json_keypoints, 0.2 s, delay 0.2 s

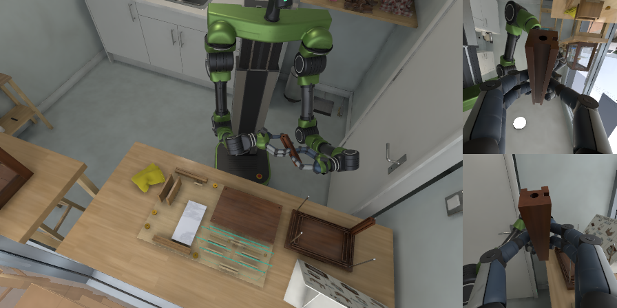R 508 81 1197, 39 92 11, 92 -39 -1, 28, tips 0 -22 146, 12 22 147, -12 22 147. L 526 120 1160, -43 -90 -9, 90 -43 0, 20, tips 0 18 144, 12 -19 146, -12 -19 146. Base. Camera 1104 -230 2038, -55 6 -83, 2 100 6
{"right": {"points": [461.0, -28.4, 1184.4, 485.6, 90.7, 1197.4, 529.5, 72.1, 1196.8], "thumb": [0.0, -22.5, 145.8], "index": [11.5, 22.3, 146.6], "middle": [-11.5, 22.3, 146.6]}, "left": {"points": [577.9, 227.9, 1170.5, 543.9, 111.6, 1160.0, 508.1, 128.8, 1160.2], "thumb": [0.0, 17.7, 143.8], "index": [11.5, -19.3, 145.6], "middle": [-11.5, -19.0, 145.8]}, "base": [0.0, 0.0, 0.000]}

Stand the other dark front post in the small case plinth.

{"right": {"points": [461.0, -28.5, 1184.4, 495.8, 86.4, 1197.3, 519.5, 76.4, 1197.0], "thumb": [0.0, 1.0, 135.0], "index": [11.5, 4.7, 140.1], "middle": [-11.5, 4.9, 140.2]}, "left": {"points": [577.8, 227.9, 1170.6, 537.1, 114.8, 1160.2, 514.8, 125.5, 1160.3], "thumb": [0.0, -4.3, 134.8], "index": [11.5, 1.8, 136.6], "middle": [-11.5, 3.4, 136.3]}, "base": [0.0, 0.1, 0.000]}
